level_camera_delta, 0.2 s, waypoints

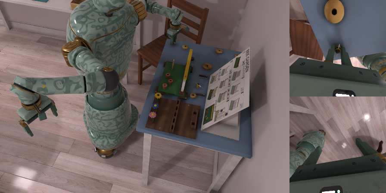R -387 811 546, 0 100 0, -59 0 -81, 110. L 224 1026 1383, 0 100 1, -65 1 -76, 20. Base. Camera 1038, 2 76 65, 100 -3 0

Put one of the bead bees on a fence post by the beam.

R500500500 L500498500500500500480 B500500500
